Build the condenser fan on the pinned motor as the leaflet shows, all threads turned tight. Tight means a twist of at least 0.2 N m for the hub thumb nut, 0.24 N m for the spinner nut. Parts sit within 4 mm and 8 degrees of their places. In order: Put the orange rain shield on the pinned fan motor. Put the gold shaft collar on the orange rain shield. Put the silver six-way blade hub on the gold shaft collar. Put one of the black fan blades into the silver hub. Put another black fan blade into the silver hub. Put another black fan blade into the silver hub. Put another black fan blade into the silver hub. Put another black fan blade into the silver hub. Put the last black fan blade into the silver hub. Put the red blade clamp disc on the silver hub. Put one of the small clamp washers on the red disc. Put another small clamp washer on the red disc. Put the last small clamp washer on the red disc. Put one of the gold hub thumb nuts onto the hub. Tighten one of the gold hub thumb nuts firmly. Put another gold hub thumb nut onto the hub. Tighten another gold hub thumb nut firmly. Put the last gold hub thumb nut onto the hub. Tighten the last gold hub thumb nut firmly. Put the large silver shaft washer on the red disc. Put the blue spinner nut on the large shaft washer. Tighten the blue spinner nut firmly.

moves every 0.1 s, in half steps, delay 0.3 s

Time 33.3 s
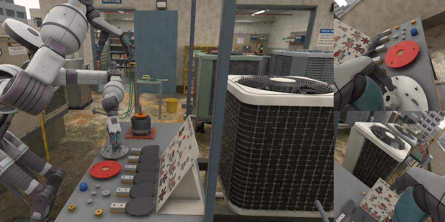C518 R443521501500600500599500510119t521486652i530630654m506630655e393545419 L430648533500600500452500588034t521469653i534414655m509414654e401573668

Li500502500m500505500
Lt501494498i500502499m500502499
Lt502481495i499506498m500505497
Lt502477494i499508498m499506497
L500500500t502480495m499507497
Li498509497m499508497
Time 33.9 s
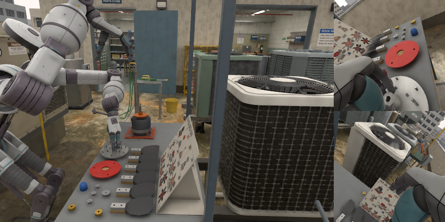C518 R443521501500600500599500510119t521486652i530630654m506630655e393545419 L430648533500600500452500588025t521466653i534421655m509422655e401573668

Li498510497m500509497
Lt502481494
Lm500509496
L500496500t502480494i498510497m500510496
L500482500t502479494
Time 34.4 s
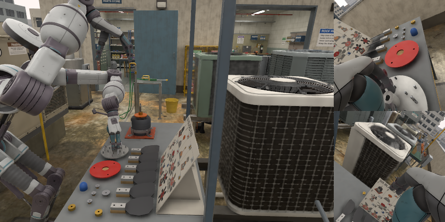C518 R443521501500600500599500510119t521486652i530630654m506630655e393545419 L430648533500600500453500588021t522462653i534421654m508421654e401573668

L502460502t502478493i498511497m500511496
L505422512t502475491i498513496m500512495e495448516
L510388527e486426531
L519370545e475418542
L525372564500502500500e462422555
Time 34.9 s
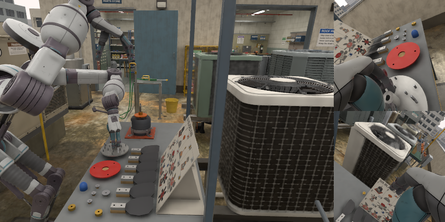C518 R444521501500600500599500510119t521486652i530630654m506630655e393545419 L430645533500600500452500588021t522462653i534421654m509421654e401571668

L534382581e453436561
L539388591500502500500e447450564
L541400599e443462566
L544404606500502500500e443466564
L546412610e444478558
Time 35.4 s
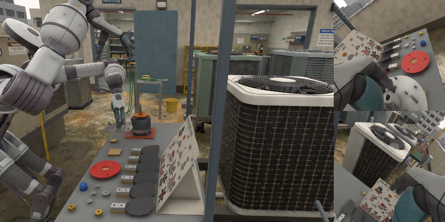C518 R443521501500600500599500510119t521486652i530630654m506630655e393545419 L436614548501600500453500588020t522462653i534421655m509421654e394554680

Re498496500 L548418614500502502500e446486552
L549430620502502502500e448494548
Re504506502 L551438624e453500543
L555448626500502500500e455502539
L551470624e459506533
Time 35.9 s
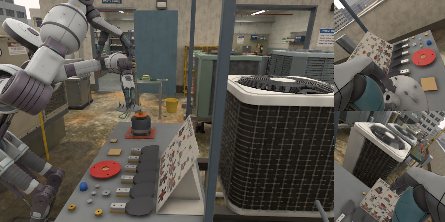C518 R443521501500600500599500510119t521486652i530630654m506630655e392544419 L446592575501600500455501589020t522462653i534421655m509421654e379547695

L543504603e470516526
L529534574502500500500e479520518
L517546539
L505540512
L500524498
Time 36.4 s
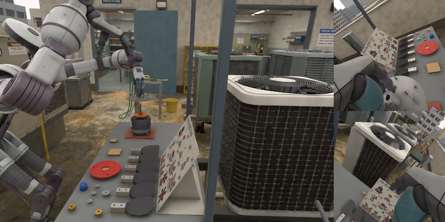C518 R443521501500600500599500510119t521486652i530630654m506630655e393545419 L457585603500600499456501590020t522462653i534421655m509421654e368549704

hold
hold
hold
Lt501476492
hold
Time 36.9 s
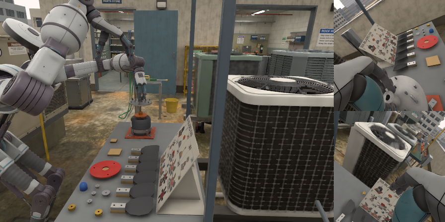C518 R443521501500600500599500510119t521486652i530630654m506630655e393545419 L459594607500600500456500590020t522462653i534421655m509421654e367553706

L498500502498502498500
L498502502
L498504504498502498500
L498504502
L500512500
L500520498
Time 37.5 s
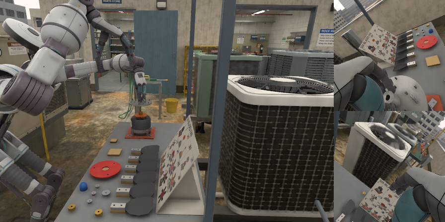C518 R443521501500600500599500510119t521486652i530630654m506630655e393545419 L459594608501600499457501590020t522462653i534421655m509421654e366554706

L500526498
L498528500
L498536502e496510504
L498544502e496512504
L500546500e496514504
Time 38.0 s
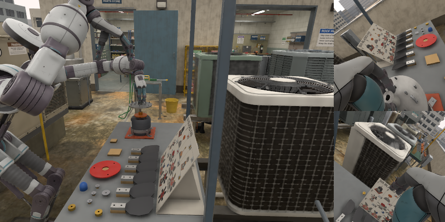C518 R443521501500600500599500510119t521486652i530630654m506630655e393545419 L459599608502600499457502590020t522462653i534421655m509421654e366556707

L498538500
L498522500
hold
hold
hold
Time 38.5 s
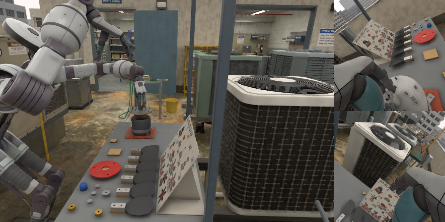C518 R444521501500600500599500510119t521486652i530630654m506630655e393545419 L459610608502600499457502590020t522462653i534421655m509421654e365559707

L498500500t500488497i499507498m500507498
Lt501500500i500501500m500501500
Lt500501500i500499500m500499500
hold
Lt500500499i500499500m500499500
Lt500501500i500499500
Lt500504500i500496500m500496500
L500500500i499495499m500496499
Li499497500m500496499
Lm500499500
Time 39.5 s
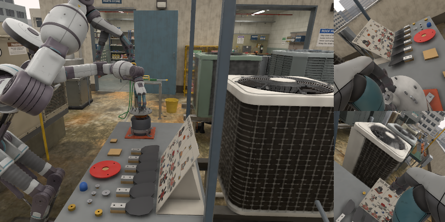C518 R443521501500600500599500510119t521486652i530630654m506630655e393545419 L459610608502600499457502590025t522464653i535419655m509418655e365560707

L500492500t500501500i500501500m500501500
L500478500
L500454500
L500430500e502472498
L500424500e502464496
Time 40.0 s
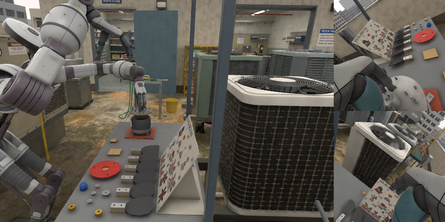C518 R443521501500600500599500510119t521486652i530630654m506630655e393545419 L459610608502600499457502590033t521468653i534415655m509415654e365560707

L500438500
L502460500
hold
L502498500
hold
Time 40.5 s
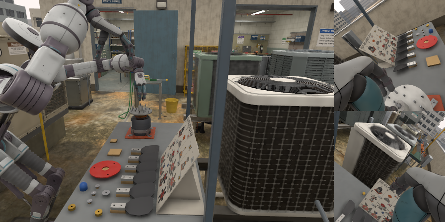C518 R443521501500600500599500510119t521486652i530630654m506630655e393544419 L459594608502600499457502590032t521468653i534416654m509415654e366553707

hold
Re500502500 Le498490500
Re500502500 Le494470500
Le492454499
Le494448496
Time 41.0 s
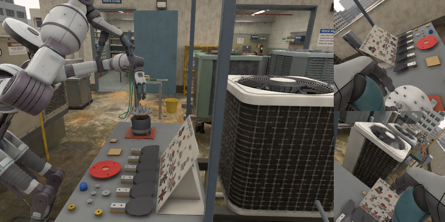C518 R443521501500600500599500510119t521486652i530630654m506630655e393545419 L459593608502600499457502590032t521468653i534416654m509415654e366553707

Le492446495
Le492452495
Re504504502 Le492450493
Le493448491
Le493446489
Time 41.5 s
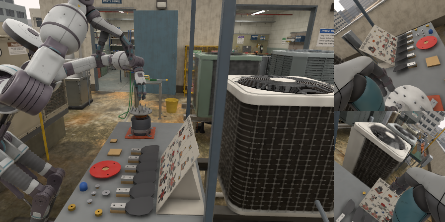C518 R443521501500600500599500510119t521486652i530630654m506630655e392545419 L459593608502600499457501590032t521468653i534416654m509415654e365543706

Le493446487
Le493450487
Le493450485
Le495448482
Le495454484
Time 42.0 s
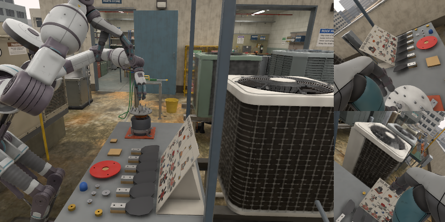C518 R443521501500600500599500510119t521486652i530630654m506630655e393545419 L459593608502600499457502590032t521468653i534416654m509415654e363530704

hold
hold
hold
hold
hold
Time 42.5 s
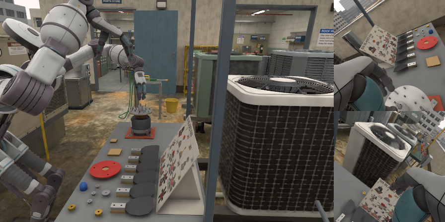C518 R443521501500600500599500510119t521486652i530630654m506630655e393545419 L459593608502600499457502590032t521468653i534416654m509415654e362519700

L501494490
L502490474t500498500i500501500m500501500e513504493
L502502444500504500500t500500501e533524486
L504524416500508500500t500498500e554534474
L508544396500514500500t500501500e572528453
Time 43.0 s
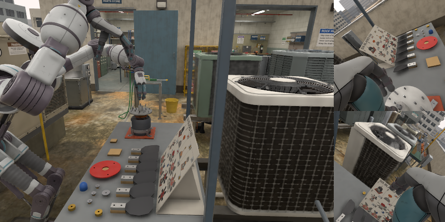C518 R443521501500600500599500510119t521486652i530630654m506630655e393545419 L459592607502600499457502590032t521468653i534416654m509415654e362519700

L510554386500520500500i500499500m500499500e577518439
L506562384500522500500e581524430
L506566386500522500500e579532428
L506568388500522500500e578540425
L506570390500524500500e574540421
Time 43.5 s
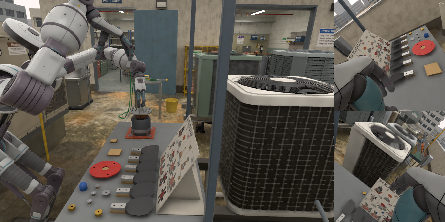C518 R443521501500600500599500510119t521486652i530630654m506630655e393545419 L461601583501600499468501595032t521468653i534416654m509416654e376524691

L506574392500524500500e570548419
L506576392498524498500e566556417
L506580396498522498500e560564418
L507582400500520500500e556562414
L504584412500516500500e546562419
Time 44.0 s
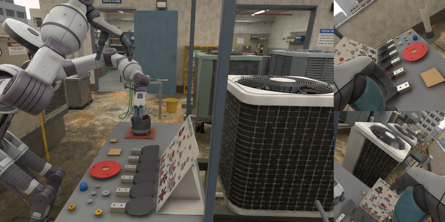C518 R443521501500600500599500510119t521486652i530630654m506630655e393545419 L463619555500600500488500599032t521468653i534416654m509415654e396534671

L503580428e535556432
L503564458498504498500e519540461
L501544486
L500524500
hold
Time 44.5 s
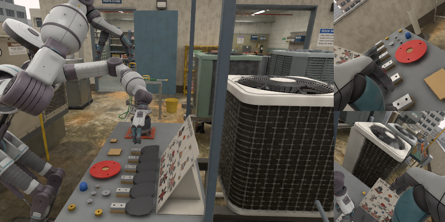C518 R444521501500600500599500510119t521486652i530630654m506630655e393545419 L464640533500600500501500600033t521468653i534415654m509415654e410549650

hold
hold
L500518502
L500536502
L500546502
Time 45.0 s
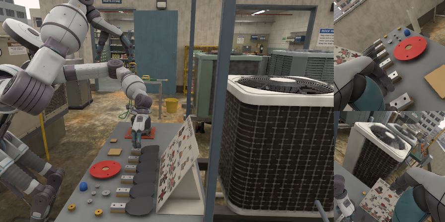C518 R443521501500600500599500510119t521486652i530630654m506630655e393545419 L465644532501600499502501600033t521468653i534415654m509415654e411553648

L502540500e505518490
L500524500e502508494
hold
hold
Lt500499500i500501500m500501500
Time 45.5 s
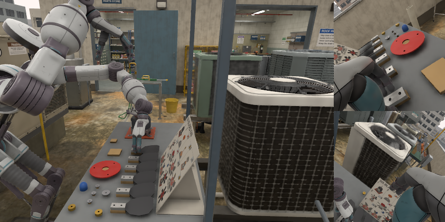C518 R443521501500600500599500510119t521486652i530630654m506630655e393545419 L465652532501600499502501600033t521468653i534415654m509415654e411558647

Lt500495500i500504500m500504500
hold
Lt500496500i500504500m500504500
Lt500497500i500504500m500504500
Lt500497500i500504500m500504500
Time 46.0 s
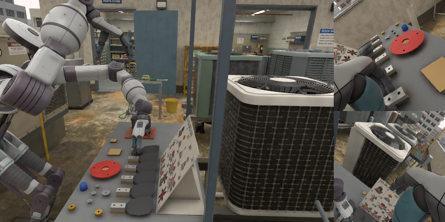C518 R443521501500600500599500510119t521486652i530630654m506630655e393545419 L465653532501600499502501600027t521466653i534418654m509418654e411558647

Lt500501500i500502500m500499500
Lt501491498i499504499m500503499
Lt502480494i498508497m499508496
Lt503473491i498512496m499512495
Li498513496m499512495
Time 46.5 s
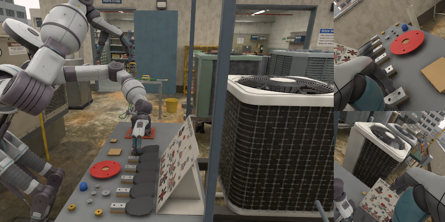C518 R443521501500600500599500510119t521486652i530630654m506630655e393545419 L465652532501600499502501600022t521464653i534421655m509421654e411558647

Lm500512495
hold
Lt502475491
hold
L500498500
L500484500
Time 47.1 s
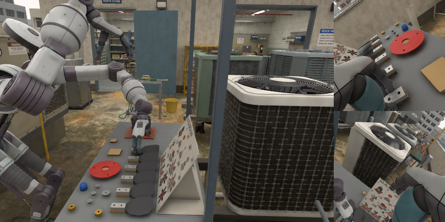C518 R443521501500600500599500510119t521486652i530630654m506630655e393545419 L465653532501600499502501600018t522461653i533422654m509422654e411558647

L500464502502502500500
L499436518500510500500
L497414540500522500500e485472535
L497404566500546500500e485486537
L496400578500570500500e492498522
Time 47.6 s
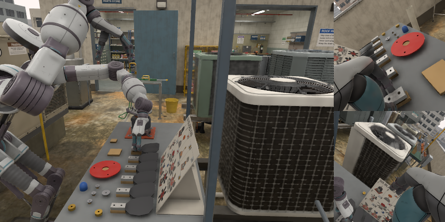C518 R443521501500600500599500510119t521486652i530630654m506630655e393545419 L465648533501600500503500600018t522460653i533422654m509422654e411557647

L496406588500584502500e497502508
L495410590500588502500e503486492
L495412592500590502500e503478486
L493416596500590502500e503472484
L493422600502588502500e501466486
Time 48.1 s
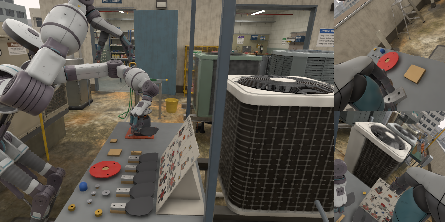C518 R443521501500600500599500510119t521486652i530630654m506630655e393545419 L463624550502600499552500585018t522460653i533422654m509422654e408554654

L492426604502586500500e496462496
L493440602504578500500e494468506
L493458598504566500500e489470515
L494496578504544500500e487468517
L496528556502524500500e489478517
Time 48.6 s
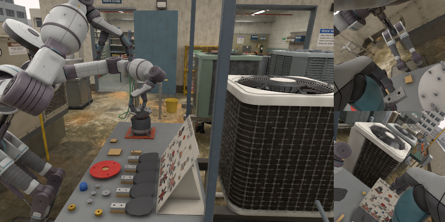C518 R443521501500600500599500510119t521486652i530630654m506630655e393545419 L461604575501600496597500526018t522460653i533422654m509422654e408547654

L498546530502510502500
L501538512
L500526502
hold
L498500500
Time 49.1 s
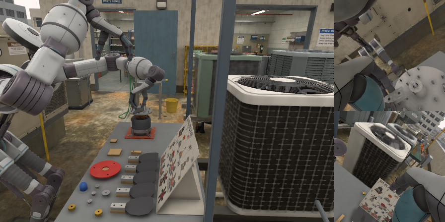C518 R443521501500600500599500510119t521486652i530630654m506630655e393545419 L460607590500600496600500498018t522460653i533422654m509422654e405542658

hold
hold
hold
L500504500504502500500
L498506500506504498500
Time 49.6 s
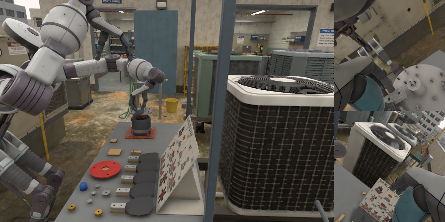C518 R443521501500600500599500510119t521486652i530630654m506630655e393545419 L459609590500600497600500498018t522460653i533422654m509422654e405544658

L498508498
L500508500
L500510500
L500512500
L500514500
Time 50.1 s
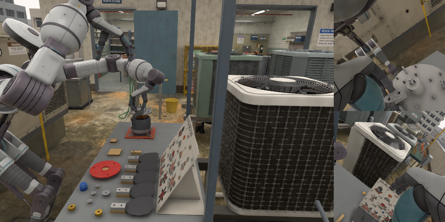C518 R443521501500600500599500510119t521486652i530630654m506630655e393545419 L459611590501600500600499496018t522460653i533422654m509422654e406544658

L500514500e500498500
Le500496498
hold
hold
hold
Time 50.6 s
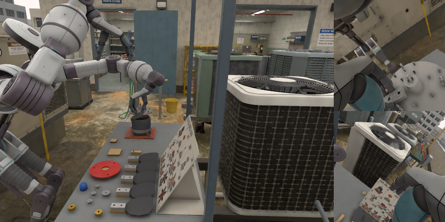C518 R443521501500600500599500510119t521486652i530630654m506630655e393545419 L459614590501600500600499496018t522460653i533422654m509422654e406545658

Lt501487496i500507498m499506498
Lt500499500i500501500m500501500
Lt500501500i500499500m500499500
hold
Lt500500499i500499500m500499500
Li500499500
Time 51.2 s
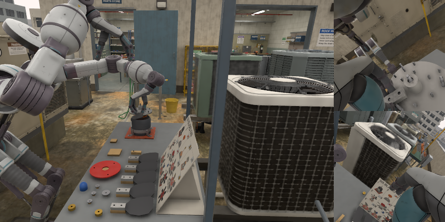C518 R443521501500600500599500510119t521486652i530630654m506630655e393545419 L459614590501600500600499496020t521462653i534421655m509421654e406545657

Lt500501500i499498500m500499500
hold
L500492500
L500476500
L501456492500498500500t500503500i501498500m500498500
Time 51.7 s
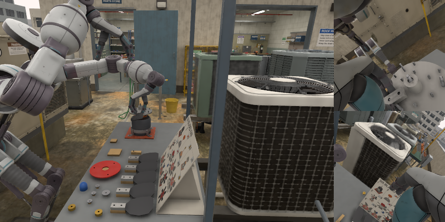C518 R443521501500600500599500510119t521486652i530630654m506630655e393545419 L459614590501600500600499496023t521463652i533419655m509419654e406545657

L502436478500496500500t500504500m500497500e503470482
L504434448500484500500i501498500e506470470
L505448410500468500500e514472451
L505476382500450500500e520488443
L508498368500436500500e518500449
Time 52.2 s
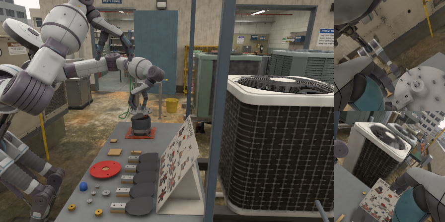C518 R443521502500600500599500510119t521486652i530630654m506630655e393545419 L460604588501600500600499499030t521467653i533417655m509417654e406542656

L508514364498428500500e515510461
L506528366498426500500e512512467
L506538368498424500500e510510471
L505552370496424500500e510516477
L505562376496424498500e509530489
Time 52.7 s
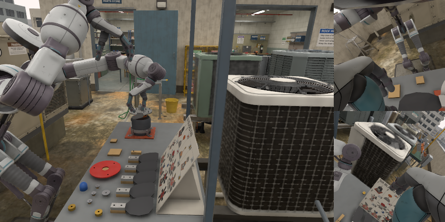C518 R443521501500600500599500510119t521486652i530630654m506630655e393545419 L461601557500600501588499547031t521468653i534416655m509416654e410539644

L507570382496424498500e511534489
L504584390496426498500
L503598400496428498500
L502606420496440496500e506506472
L500612444496456496500e508518471
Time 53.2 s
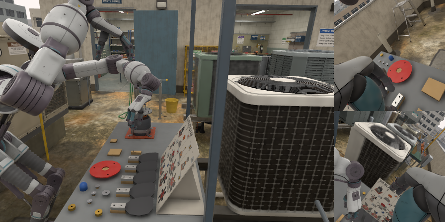C518 R443521501500600500599500510119t521486652i530630654m506630655e393545419 L463615525499600501541499591031t521468653i534416655m509416654e413543636

L500598468496476496500e508526477
L501576488496490498500e507532486
L502544498e504522494
L500520502e502512500
Le500500502
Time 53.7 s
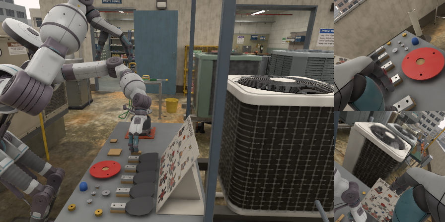C518 R443521501500600500599500510119t521486652i530630654m506630655e393545419 L464640510500600500503500600031t521468653i534416655m509416654e415548628

hold
hold
L500520498500498500500
L500538498
L498548498
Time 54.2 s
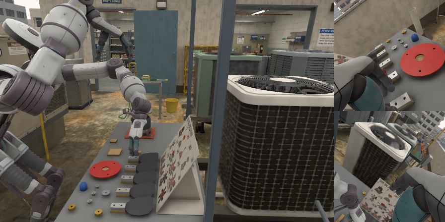C518 R443521501500600500599500510119t521486652i530630654m506630655e393545419 L464644510501600499502501600031t521468653i534416655m509416654e416550627

L500540500
L500524500
L500510500
hold
Lt500499500i500502500m500501500
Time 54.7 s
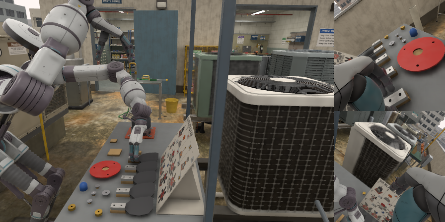C518 R443521501500600500599500510119t521486652i530630654m506630655e393545419 L464652509501600499502501600031t521468653i534416655m509416654e416555626

Lt500496500i500505500m500505500
Li500505500
Lt500496500i500505500m500505500
Li500505500m500505500
Lt500502500i500505500m500505500
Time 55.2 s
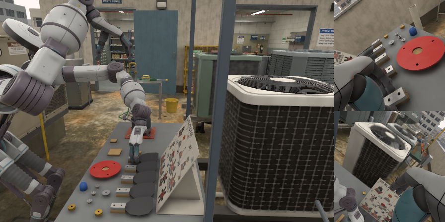C518 R443521501500600500599500510119t521486652i530630654m506630655e393545419 L464653509501600499502501600028t521467653i534418655m509418654e416556626

Lt501496499i499502499m499502499
Lt502484496i499506497m499505497
L500500502t502474492i498510496m499508496
Lt502473491i498512496m499510495
Li498513496m499512495
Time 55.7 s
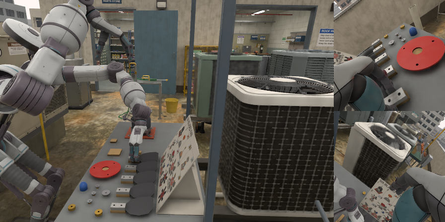C518 R443521501500600500599500510119t521486652i530630654m506630655e393545419 L464653509501600499501501600021t522465653i533424655m509424654e416556626

Li498514496
hold
hold
hold
L500484500
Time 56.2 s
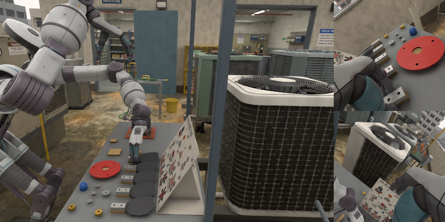C518 R443521501500600500599500510119t521486652i530630654m506630655e393545419 L464653509501600499502501600018t521462652i533423654m508424654e416556627

L500462500
L501430510e493448516
L502404522502498500500
L507386543502494500500
L506384561500492500500e473424564
L510388581500488500500e466424576
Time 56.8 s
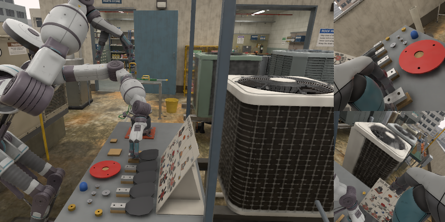C518 R444521501500600500599500510119t521486652i530630654m506630655e393545419 L464646510501600499502501600018t521462652i533424655m508424654e416552628

L511394591500486500500e460426579
L511402597500484500500e456434581
L511408601500484500500e452440581
L512414607502484502500e450452581
L514420611502484502500e446458580
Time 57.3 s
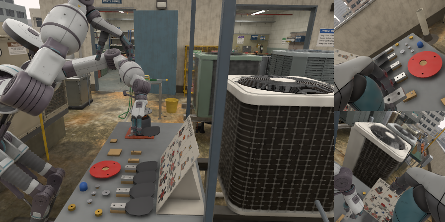C518 R443521501500600500599500510119t521486652i530630654m506630655e393545419 L466618526502600500493500600018t521462652i533424655m508424654e408532644

L514426615500484500500e444464580
L513430619500484500500e442470578
L513436623500484500500e440476576
L515446625502484500500e441484572
L515456629502484500500e444504574
